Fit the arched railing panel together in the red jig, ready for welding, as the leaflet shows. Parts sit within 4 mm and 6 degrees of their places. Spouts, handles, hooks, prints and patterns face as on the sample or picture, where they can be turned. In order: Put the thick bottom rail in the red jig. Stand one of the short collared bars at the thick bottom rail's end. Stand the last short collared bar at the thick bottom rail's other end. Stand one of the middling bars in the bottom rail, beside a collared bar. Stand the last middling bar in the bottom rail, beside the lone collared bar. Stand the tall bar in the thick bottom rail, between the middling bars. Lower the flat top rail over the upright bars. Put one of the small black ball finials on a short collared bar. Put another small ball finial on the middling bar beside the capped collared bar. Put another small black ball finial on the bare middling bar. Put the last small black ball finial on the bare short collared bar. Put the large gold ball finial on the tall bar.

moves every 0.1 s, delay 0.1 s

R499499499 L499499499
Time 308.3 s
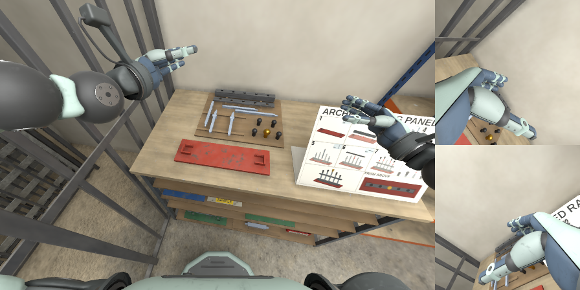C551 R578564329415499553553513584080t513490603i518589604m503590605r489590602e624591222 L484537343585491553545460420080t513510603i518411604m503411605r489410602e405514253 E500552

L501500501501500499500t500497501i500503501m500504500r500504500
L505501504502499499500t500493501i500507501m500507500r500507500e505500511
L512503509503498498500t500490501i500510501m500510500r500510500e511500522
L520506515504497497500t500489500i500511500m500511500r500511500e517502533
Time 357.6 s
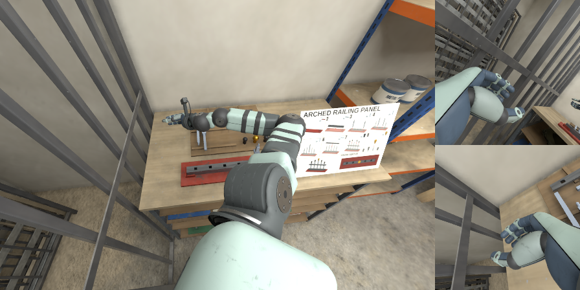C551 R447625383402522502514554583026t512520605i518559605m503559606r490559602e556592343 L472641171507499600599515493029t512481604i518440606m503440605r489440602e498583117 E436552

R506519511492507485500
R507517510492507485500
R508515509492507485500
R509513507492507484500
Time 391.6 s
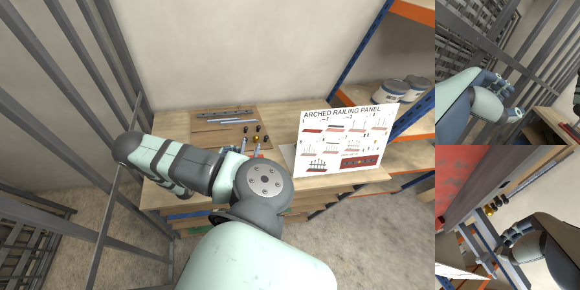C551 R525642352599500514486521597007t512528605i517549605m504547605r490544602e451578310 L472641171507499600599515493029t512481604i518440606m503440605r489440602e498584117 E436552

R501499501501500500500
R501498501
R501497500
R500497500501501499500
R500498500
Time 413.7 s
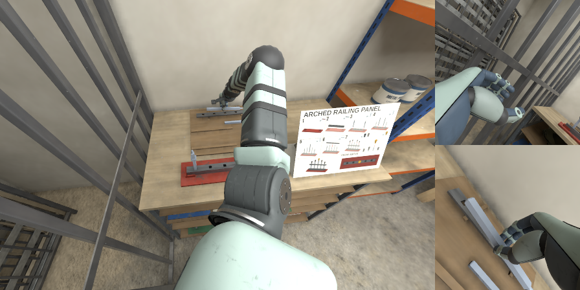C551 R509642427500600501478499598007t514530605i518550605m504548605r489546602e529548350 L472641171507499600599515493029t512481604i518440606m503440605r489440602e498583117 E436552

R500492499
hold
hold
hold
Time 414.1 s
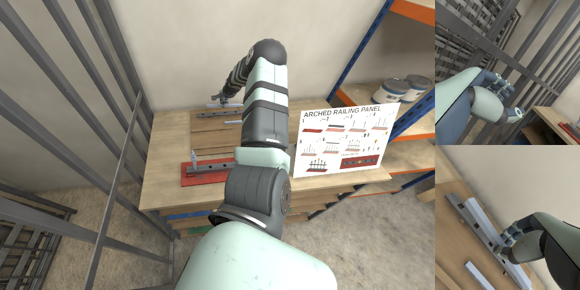C551 R510639427501600501478499598007t514530605i518550605m504548605r489546602e529545349 L472641171507499600599515493029t512481604i518440606m503440605r489440602e498583116 E436552

B494496497
Rt498514495r501497498 B484490491
B474484484
B465478478
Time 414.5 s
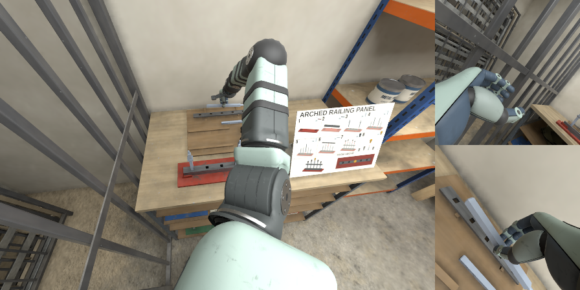C551 R511638427501600501478499598007t514530605i518550605m504548605r490546602e529545349 L473641171507499600599514493029t512481604i518440606m503440605r489440602e500583116 E436552

Rr500498499 B456474473
B450471470
B448469469
B448468469
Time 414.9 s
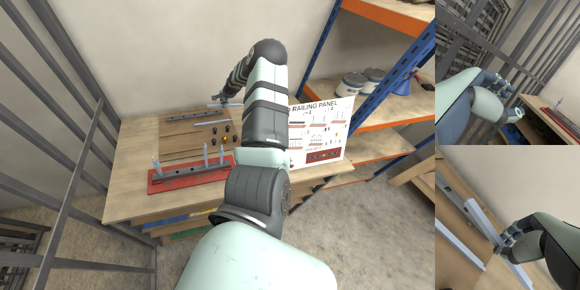C551 R510639427501600501478499598007t514530605i518550605m504548605r490546602e524545349 L472641171507499600599515493029t512481604i518440606m503440605r489440602e496583116 E436552

B449469469
B453472471
B460476475
B468481481
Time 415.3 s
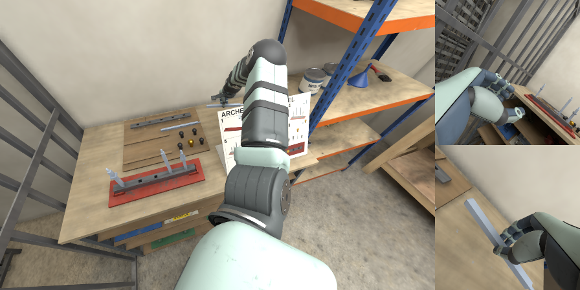C551 R509639426500600501478499598007t514530605i518550605m504548605r490546602e524545349 L471641171507499600599515493029t512481604i518440606m503440605r489440602e495583116 E436552

B478487486
B488493493
hold
hold
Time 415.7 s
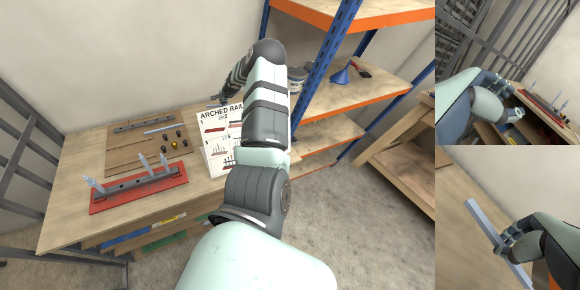C551 R508638427500600501478499598007t514530605i518550605m504548605r490546602e527545349 L471641171507499600599515493029t512481604i518440606m503440605r489440602e496583116 E436552

hold
hold
hold
hold
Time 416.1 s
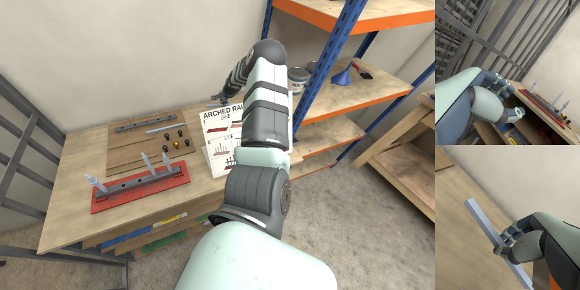C551 R510639427501600501478499598007t514530605i518550605m504548605r490546602e529545349 L472641171507499600599515493029t512481604i518440606m503440605r489440602e498583117 E436552

hold
hold
hold
E508500
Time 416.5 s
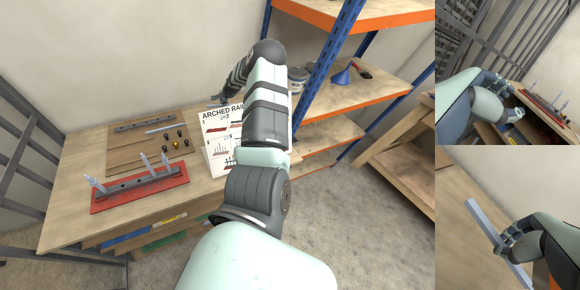C551 R509639427501600501478499598007t514530605i518550605m504548605r490546602e529545349 L472641171507499600599515493029t512481604i518440606m503440605r489440602e498583116 E436552

E532500
E564500
Rt497514495 E592500
E605500
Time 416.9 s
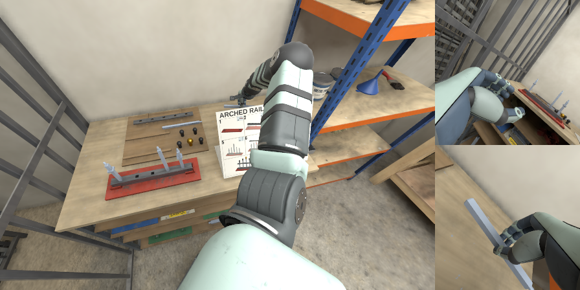C551 R542639423501600501495499600007t514530605i518550605m504548605r490546602e548545343 L462641177524499597596515477029t512481604i518440606m503440605r489440602e478583119 E445552

E598500
E571500
hold
hold
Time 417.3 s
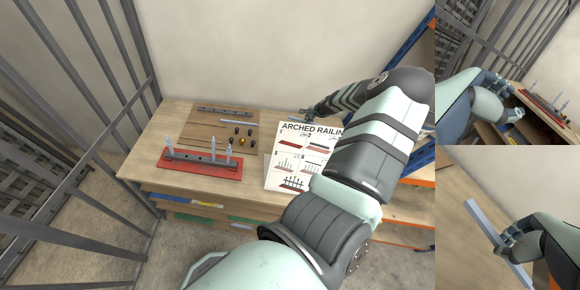C551 R612639392501600500533499594007t513530605i518550605m504548605r490546602e587545316 L444641196559499581580515442029t512481604i518440606m503440605r489440602e437583135 E468552

hold
hold
hold
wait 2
R495494500501498500500
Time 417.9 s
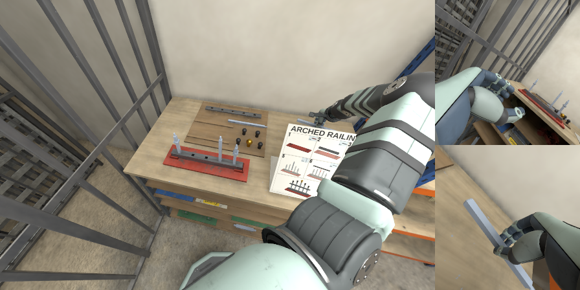C551 R617639388501600500536499593007t513530605i518550605m504548605r490546602e590545313 L443641198562499579578515439029t512481604i518440606m503440605r489440602e434583138 E470552

R489489501502496500500
R481483503504493500500e491485499
R474477504506491499500e486479499
R467471505508488499500e480475500
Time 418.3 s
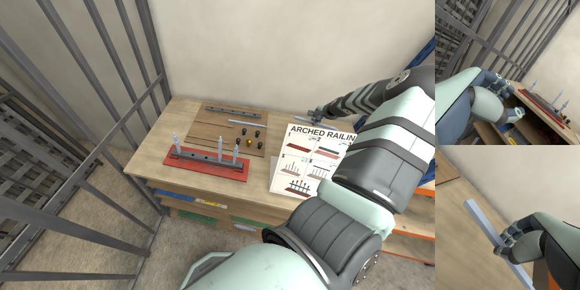C551 R611633390501600505529495596007t513529605i518550605m504548605r490546602e588541313 L443641198562499579578515439029t512481604i518440606m503440605r489440602e434583138 E470552

R462468505509486499500e475474501
R460468504509486498500e472475500
R460468503510487498500e474478498
R459470501510487497500e478479495
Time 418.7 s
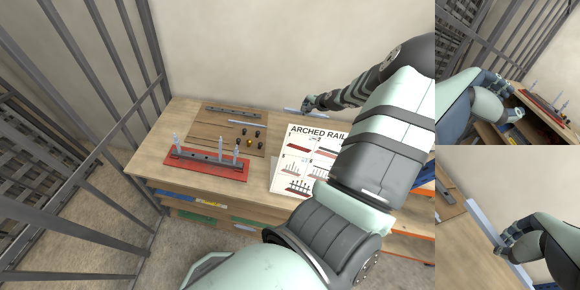C551 R595620393501598519509481598007t513529605i518550605m504548605r490546602e578530313 L443641198562499579578515439029t512481604i518440606m503440605r489440602e434583138 E470552

R458471500511487496500e475481496
R457472499511487495500e475483496
R457474498511488494500
R456475496512488493500
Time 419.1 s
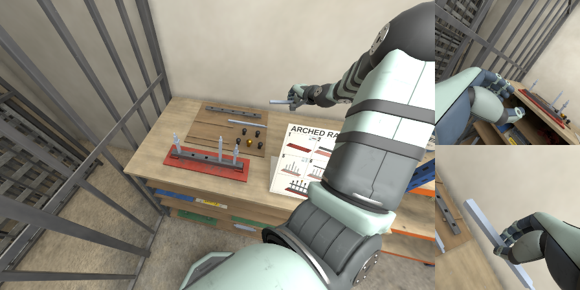C551 R577607394502593536488465593007t513529605i518550605m504548605r490546602e567521311 L443641198562499579578515439029t512481604i518440606m503440605r489440602e434583138 E470552

R456477495513489492500
R457480494513490491500
R457483492512490490500
R457486491512490490500
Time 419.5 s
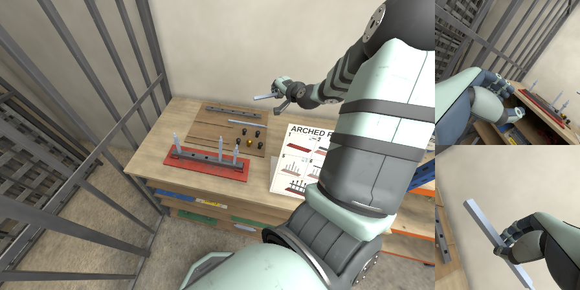C551 R558598393507584554468451581007t513529605i518550605m504548605r490546602e558515307 L443641198562499579578515439029t512481604i518440606m503440605r489440602e434583138 E470552

R458488490512491490500
R459491489512492489500
R460494489511493488500
R461497488511493487500
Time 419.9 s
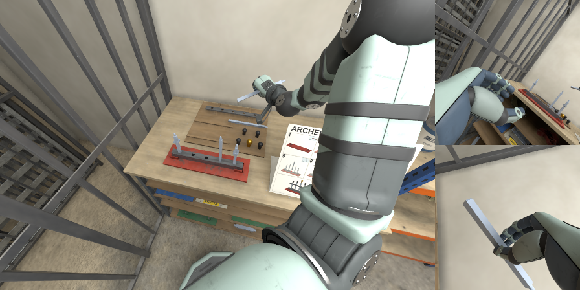C551 R539593389512571569449445566007t513529605i518550605m504548605r490546602e548513306 L443641198562499579578515439029t512481604i518440606m503440605r489440602e434583138 E470552

R461500487511493487500
R462502487511494487500t499515495m500496499
R464505486510495486500
R465509486509495485500e477505500
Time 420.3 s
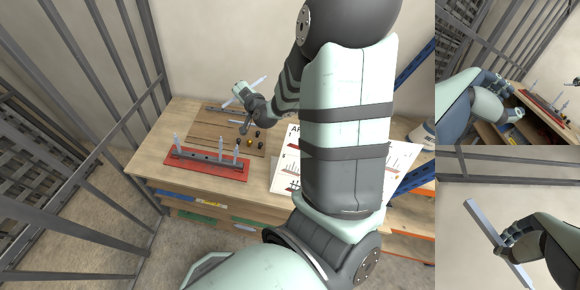C551 R522592384518555581431448551007t513529605i518550605m504548606r490546602e535514306 L443641198562499579578515439029t512481604i518440606m503440605r489440602e434583138 E470552

R466511485509495485500e502506508
R467514485509495485500e534514524
R468515485509496485500e550529538
R470517486508496485500
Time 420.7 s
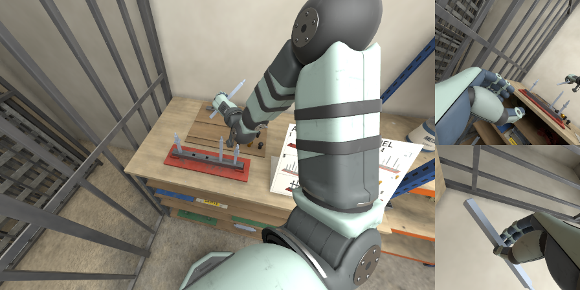C551 R507598379523539589417460539007t513529605i518550605m504548606r490546602e537517312 L443641198562499579578515439029t512481604i518440606m503440605r489440602e435583138 E470552

R470518487508496484500
R469522485507497483500
R468525484507497483500
R469529484506497483500
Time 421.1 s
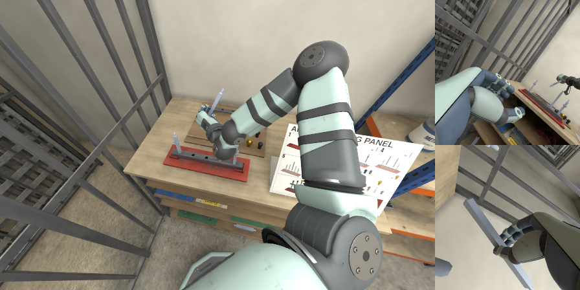C551 R493607373526522594407479531007t513529605i518550605m504548606r490546602e549539328 L443641198562499579578515439029t512481604i518440606m503440605r489440602e434583138 E470552

R470532483505497483500
R473535484504497482500
R475536485504497483500
R478534487503498485500
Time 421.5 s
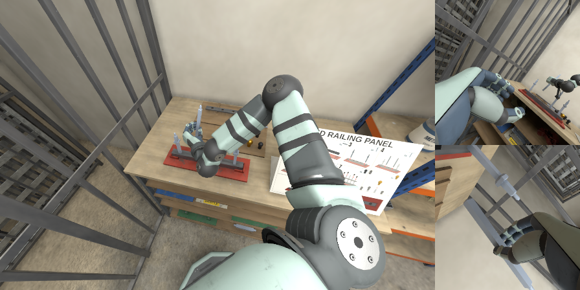C551 R480622366526508596403503526007t513529605i518550605m504548606r490546602e539558335 L443641198562499579578515439029t512481604i518440606m503440605r489440602e435583138 E470552

R482529489502498487500
R488521492501498491500
R493513495500499495500
R498506498500500498500
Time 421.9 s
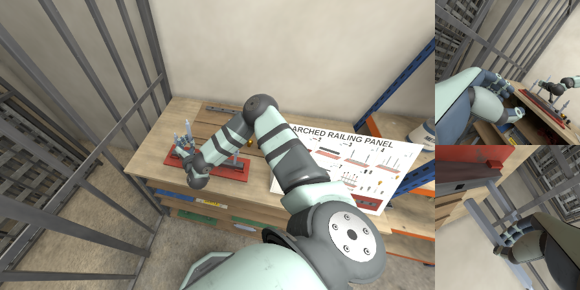C551 R473633362524500597405519524007t513529605i518550605m504548606r490546602e529571335 L443641198562499579578515439029t512481604i518440606m503440605r489440602e435583138 E470552

hold
R501499499500500500500
R501499499
hold
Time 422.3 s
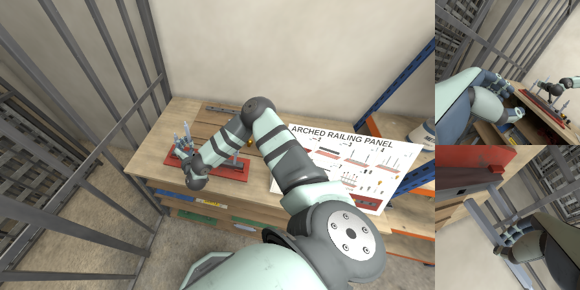C551 R472634362524500597405520524007t513529605i518550605m504548606r490546602e528573335 L443641198562499579578515439029t512481604i518440606m503440605r489440602e435583138 E470552

hold
hold
R502499500
R503499500
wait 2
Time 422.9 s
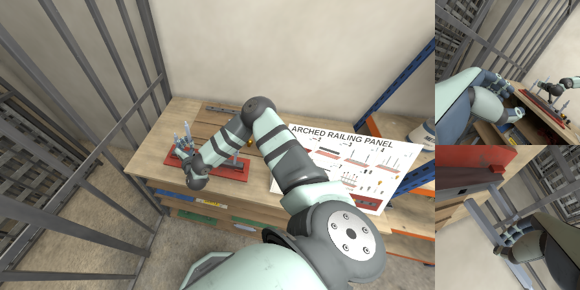C551 R473634362524500597405520524007t513529605i518550605m504548606r490546602e528572335 L443641198562499579578515439029t512481604i518440606m503440605r489440602e435583138 E470552

R502499499
hold
R502501499501499501500
R503502498501499502500
R503503498501499502500
R503504498501499502500i499493498m500495498
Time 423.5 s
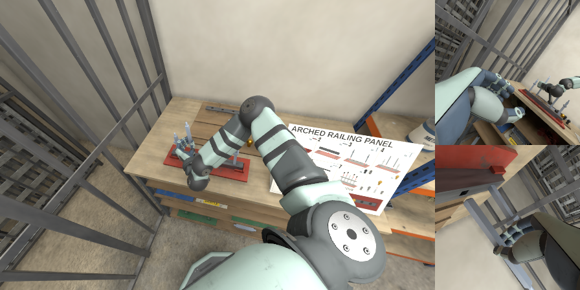C551 R473635362524500597405519523007t513529605i518550605m504548606r490546602e527572334 L443641198562499579578515439029t512481604i518440606m503440605r489440602e435583138 E470552

R502504498
R502504499
R502504499
R501504499
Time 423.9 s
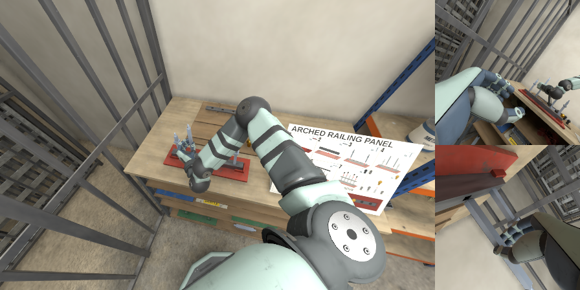C551 R474637362523499597404517523007t513530605i518551605m503548606r490546602e524572334 L443641198562499579578515439029t512481604i518440606m503440605r489440602e435583138 E470552

R501505499
R501505500
R501504500500500501500
R501504499
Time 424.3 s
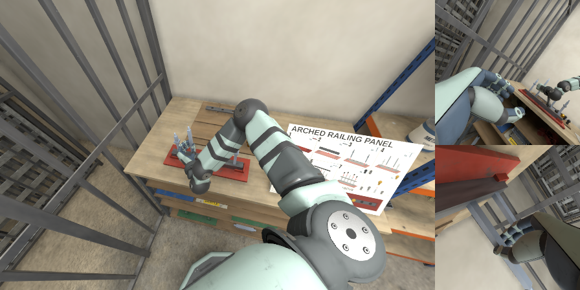C551 R474640362523499597404517523007t513530605i518551605m503548606r490546602e523573333 L443641198562499579578515439029t512481604i518440606m503440605r489440602e435583138 E470552

R502504499
R502505499
R501505499
R501504500
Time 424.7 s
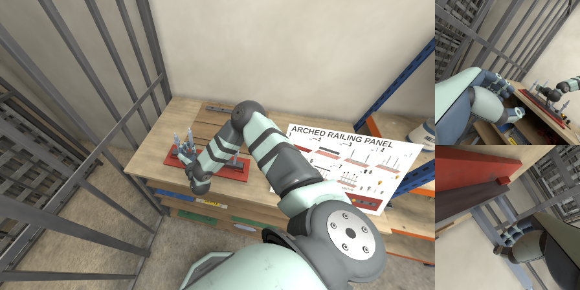C551 R474642362523500597404517522007t513530605i518550605m503548606r490546602e521574333 L443641198562499579578515439029t512481604i518440606m503440605r489440602e435583138 E470552

R501504500
R501504499
R501504499
R502503499
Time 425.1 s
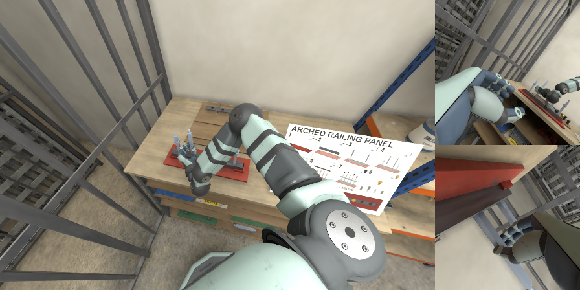C551 R474644362523500597404516523007t513530605i518550605m503548606r490546602e520576332 L443641198562499579578515439029t512481604i518440606m503440605r489440602e435583138 E470552

R502502500
R501501500
hold
hold
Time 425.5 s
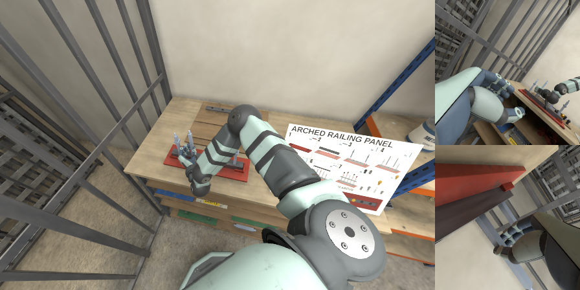C551 R474645362523499597404516523007t513530605i518550605m503548606r490546602e519577332 L443641198562499579578515439029t512481604i518440606m503440605r489440602e435583138 E470552

hold
Rt499509497i500495498m500497498r500499500
Rt500501500i500499500m500499500r500499500
R502499500t500499500i500501500m500501500r500501500
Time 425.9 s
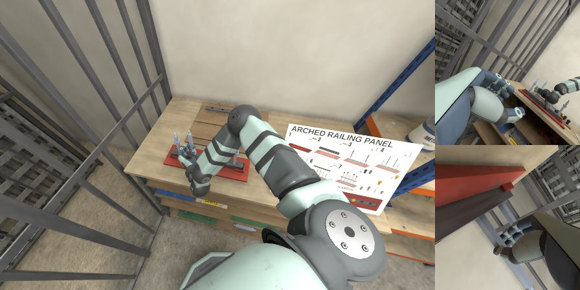C551 R474645362523499597404516523007t513529605i518550605m503548606r489547602e519577332 L443641198562499579578515439029t512481604i518440606m503440605r489440602e435583138 E470552

hold
Rt500500499i500501500m500501500r500502500
Rt500499500i500501500m500502500r500502500
Rt500496500i500505500m500505500r500504500
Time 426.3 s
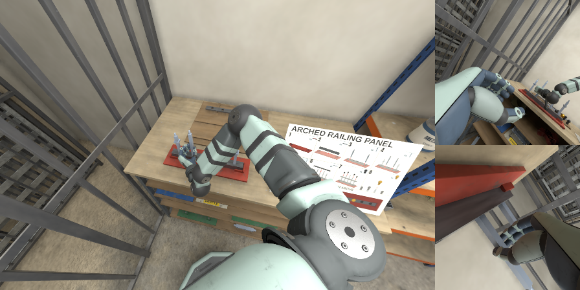C551 R474645362523500597404517522011t513528605i518552605m503550606r489548602e519576332 L443641198562499579578515439029t512481604i518440606m503440605r489440602e435583138 E470552

R501499499t500493500i500508500m500508500r500509500
R500499497t500492500i500509500m500509500r500509500
R500499494i500505500r500509500
R500498489i500501500r500505500
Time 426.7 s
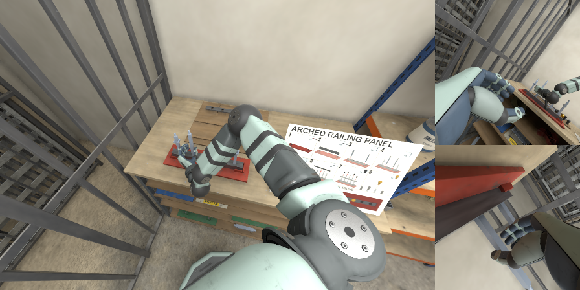C551 R473645361523500597404516522026t513521605i518560605m503558606r489557602e520577332 L443641198562499579578515439029t512481604i518440606m503440605r489440602e435583138 E470552

R499496485500499501500t500500499i500498500m500499500r500501500
R501492483500498504500
R505487483500498507500m500499499
R509480485499497510500e501481501
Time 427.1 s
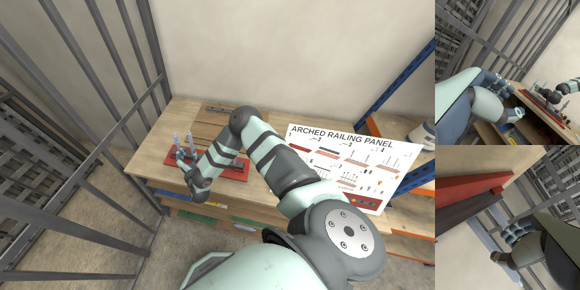C551 R473643355521501598403513521026t513520604i518559605m503559606r489559602e520578332 L443641198562499579578515439029t512481604i518440606m503440605r489440602e435583138 E470552

R512475488498496513500e501473501
R514472491497495515500
R515471495496495516500
R515470498494496517500
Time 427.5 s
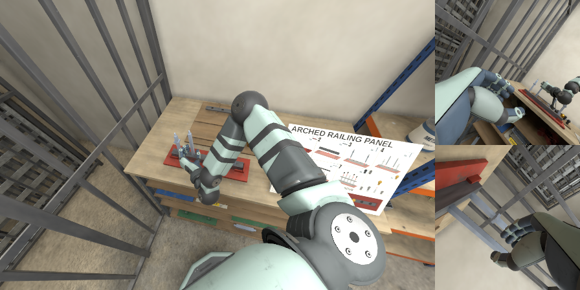C551 R478632350513508599401493514026t513520604i518559605m503559605r489559602e521567332 L443641198562499579578515439029t512481604i518440606m503440605r489440602e435583138 E470552

R515470501492497516500
R515471506491499515500
R514473510489500514500
R513476514488501512500
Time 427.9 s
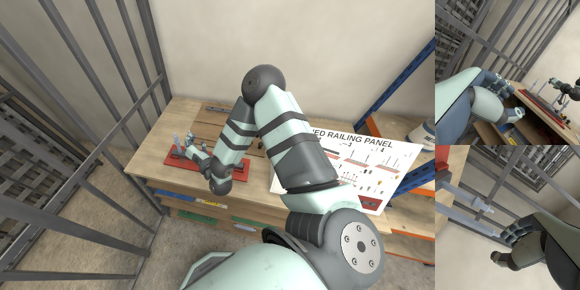C551 R484620351506523597405471513026t513520604i518559605m503559605r489559602e525550330 L443641198562499579578515439029t512481604i518440606m503440605r489440602e435583138 E470552

R512479517487503511500
R511482521486504510500
R511486524486505509500
R511489526486507508500
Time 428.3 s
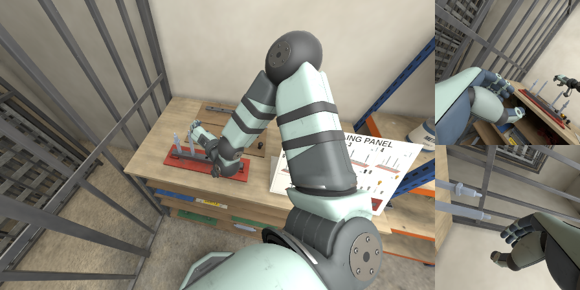C551 R488612359505544590412459525026t513520604i518559605m503559605r489559602e534534325 L443641198562499579578515439029t512481604i518440606m503440605r489440602e434583138 E470552

R512493527485508507500e506478483
R513496529486509507500e509485489
R513499530486510506500e518495498
R514503530486511505500
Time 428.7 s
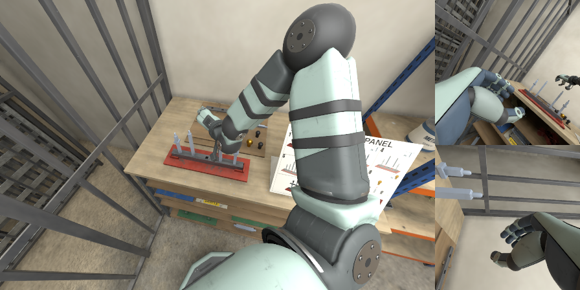C551 R494610371510563577421458545026t513520604i518559605m503559605r489559602e537524318 L443641198562499579578515439029t512481604i518440606m503440605r489440602e435583138 E470552

R515505530487511505500
R515507530488512505500
R516509529488513505500
R517511528488513506500
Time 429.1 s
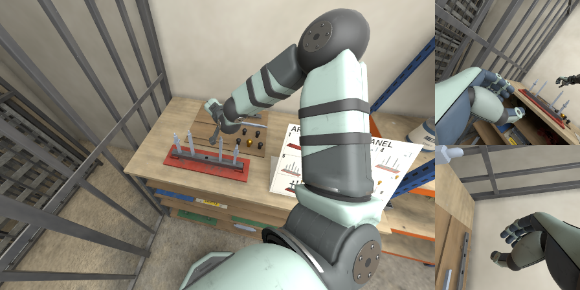C551 R500613384517578560435463566026t513520604i518559605m503559605r489559602e544526320 L443641198562499579578515439029t512481604i518440606m503440605r489440602e434583138 E470552

R519513528489513506500
R520515528490513505500
R522517528490513505500
R523518527490514506500
